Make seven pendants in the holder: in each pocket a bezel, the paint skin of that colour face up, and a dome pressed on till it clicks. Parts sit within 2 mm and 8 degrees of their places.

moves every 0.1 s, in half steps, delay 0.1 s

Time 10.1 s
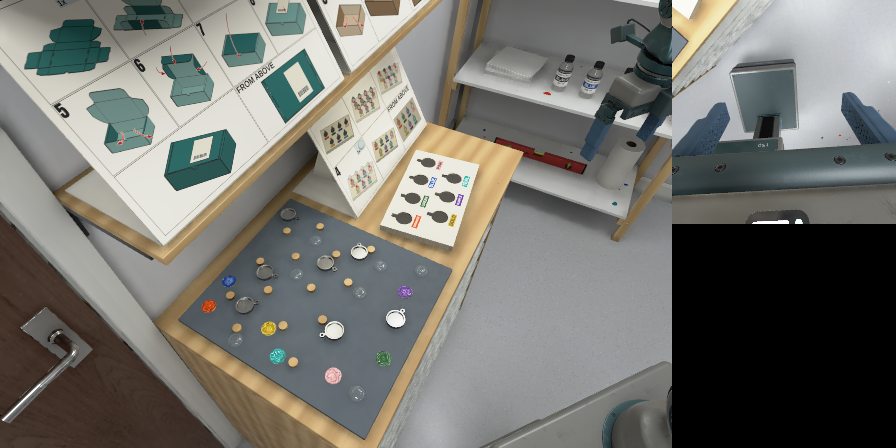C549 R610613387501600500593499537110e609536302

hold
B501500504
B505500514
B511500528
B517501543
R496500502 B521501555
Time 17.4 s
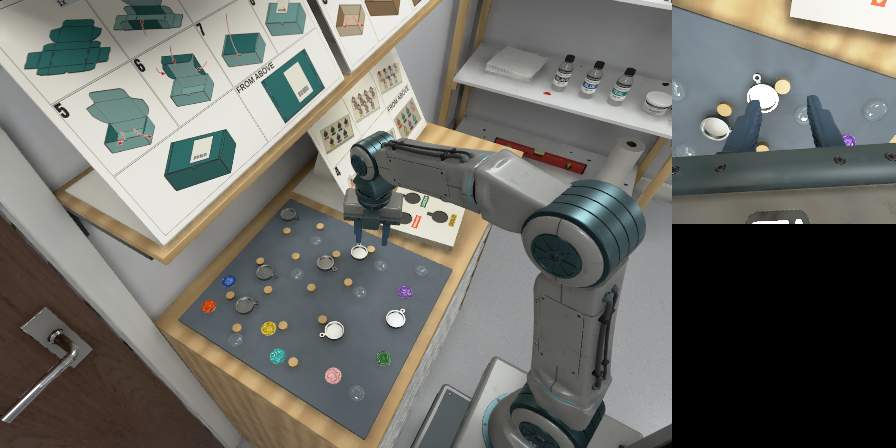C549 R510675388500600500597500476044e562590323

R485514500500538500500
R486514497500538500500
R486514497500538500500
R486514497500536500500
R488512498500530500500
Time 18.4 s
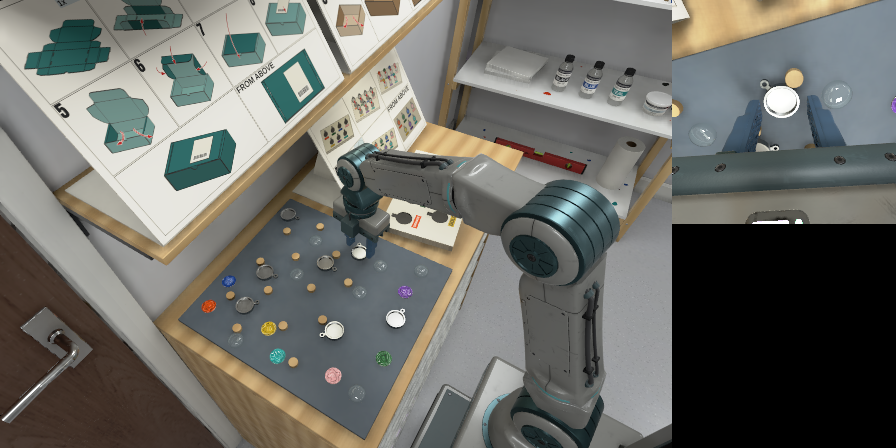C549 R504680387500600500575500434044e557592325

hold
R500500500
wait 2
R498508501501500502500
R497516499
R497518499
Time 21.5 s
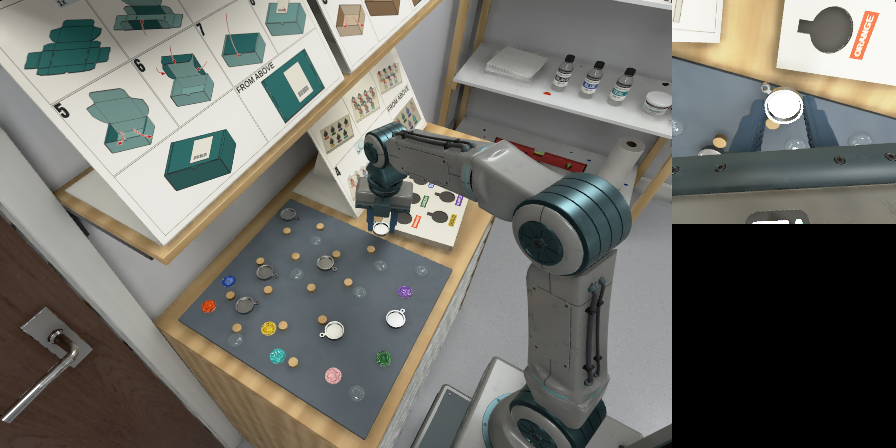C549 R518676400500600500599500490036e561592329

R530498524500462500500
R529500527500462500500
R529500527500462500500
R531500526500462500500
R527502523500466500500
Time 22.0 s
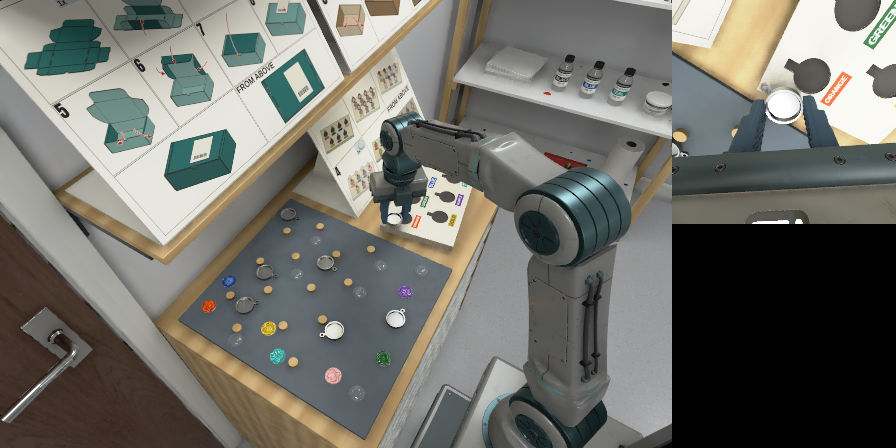C549 R525676406500600500598500520036e563592331

R524502520500472500500
R518502516502478499500
R514500512502484499500
R507500506500490500500
R503500503500494500500
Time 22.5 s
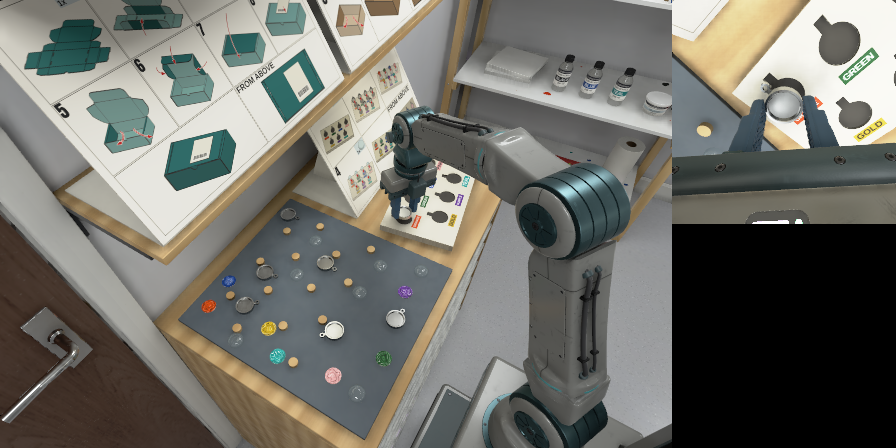C549 R530676410500600500590500543036e564593334

hold
hold
R500500500
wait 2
R501512502
R501524502
R500526500
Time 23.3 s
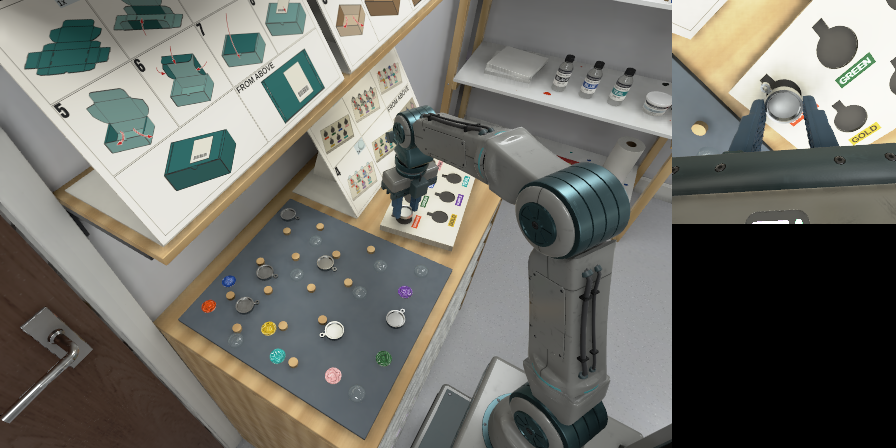C549 R531678411500600500589500545036e564593335

R502516499
R500508500
R500506500
hold
hold
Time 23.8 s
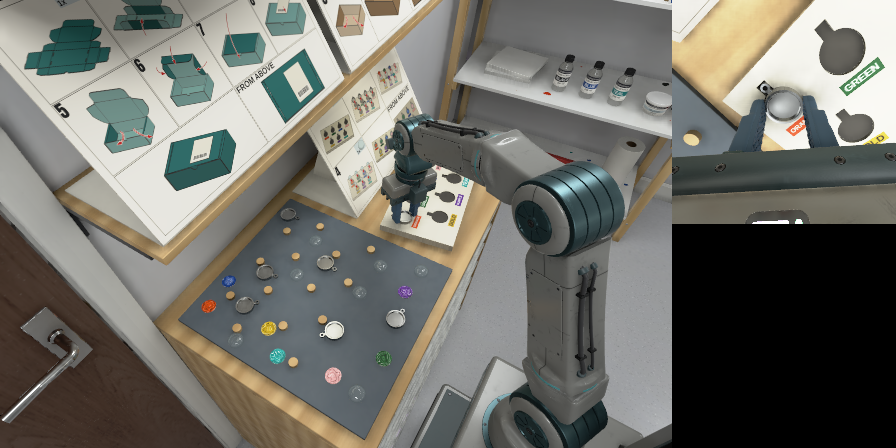C549 R531681411500600500589500545036e563593335

hold
R500500500499500503510
R500500500499500503508
R500500500500500500500
R500500500
R500492500
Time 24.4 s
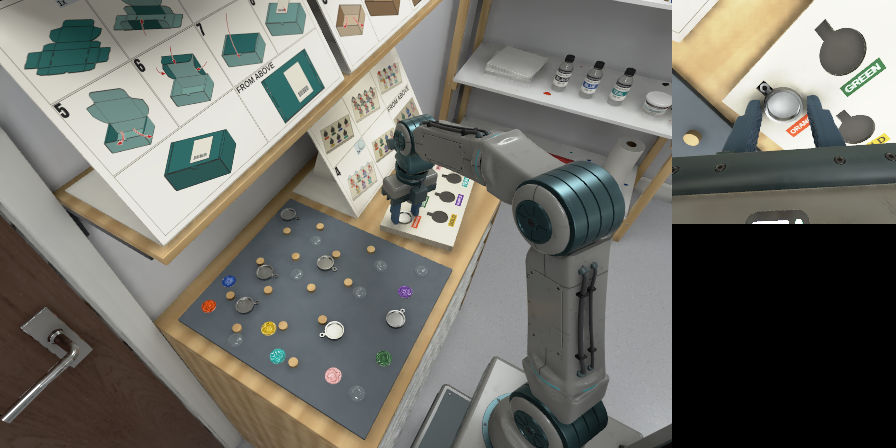C549 R531681411500600500589501545044e563593335

R500478500
R499472487500502500500
R495480467500506500500
R491488443500512500500
R486490421500518500500
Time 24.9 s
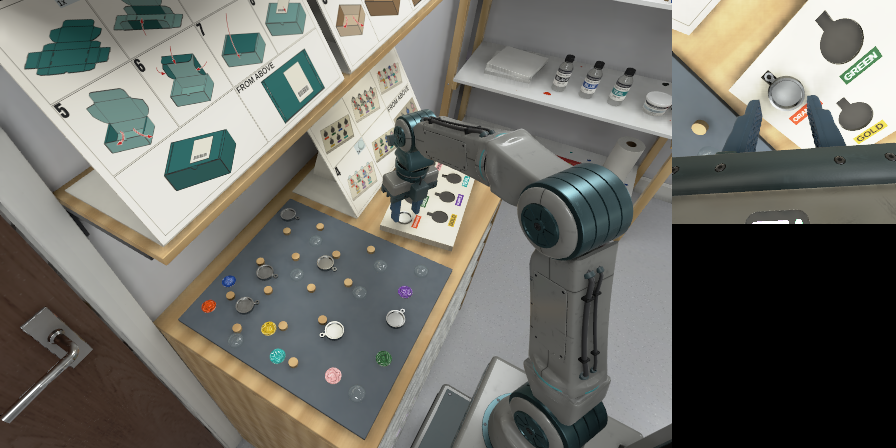C549 R531677408500600500590500543044e565592332

R485490409500520500500
R484492400500522500500
R483496399499522498500
R483498399497522499500
R484502400497522499500
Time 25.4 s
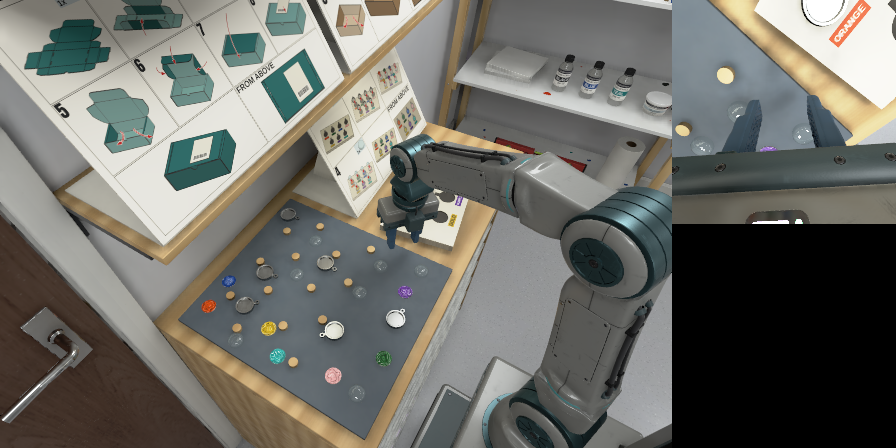C549 R527676385500600500596500527044e572587316

R484506400498522501500
R485508402500522500500
R486510404500520500500
R488512414499518498500
R489512429497516499500
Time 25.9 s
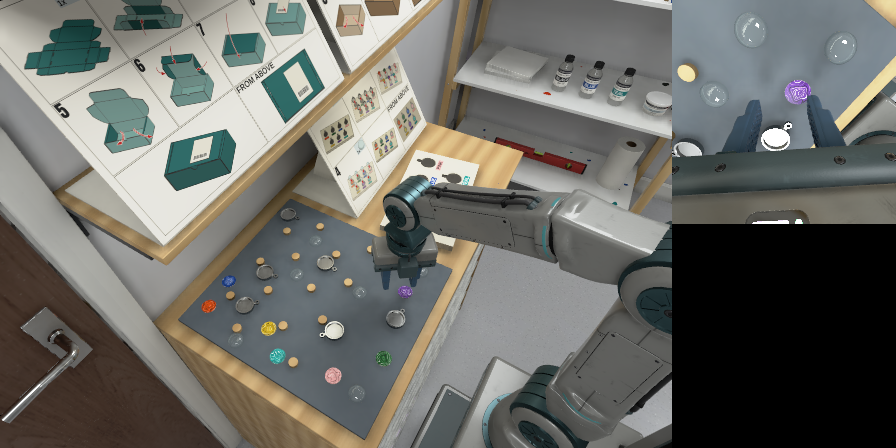C549 R522677360500600501600500508044e581586303

R491510447498512501500
R493508464498508501500
R496504476500506500500
R497502488
hold
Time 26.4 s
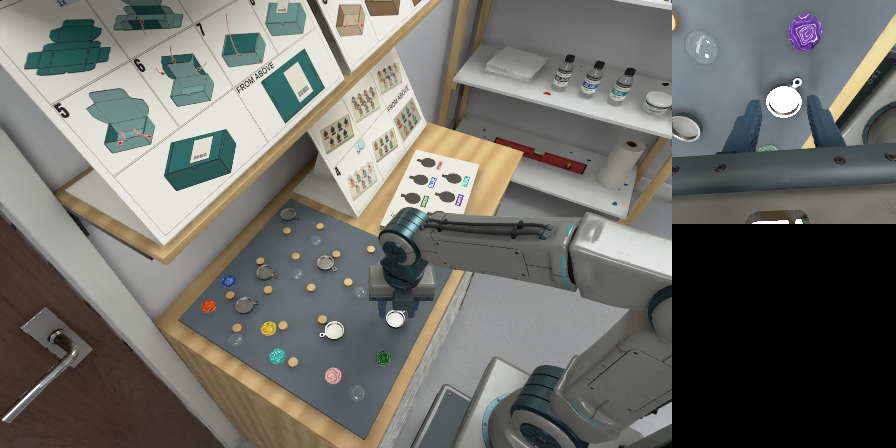C549 R520680347500600500600500498044e584586299

R500502500
hold
R500500500
hold
R500506500
R501518502
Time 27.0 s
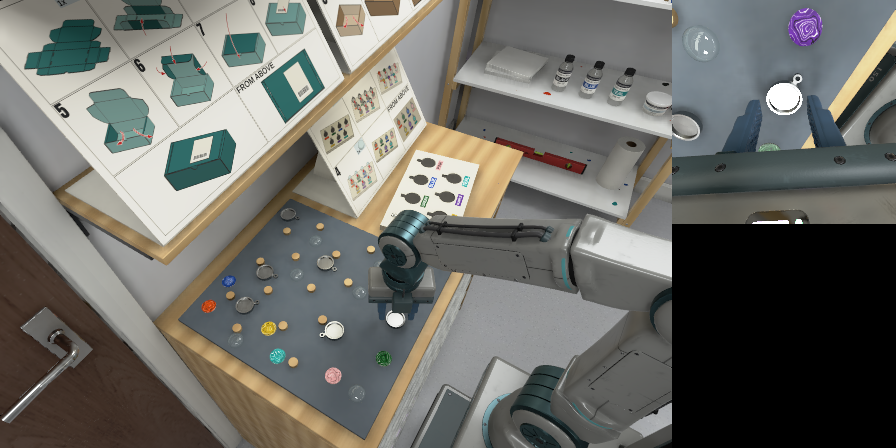C549 R520680347500600500600500497044e584586299

R501522502
R501518502
R500510500
hold
hold
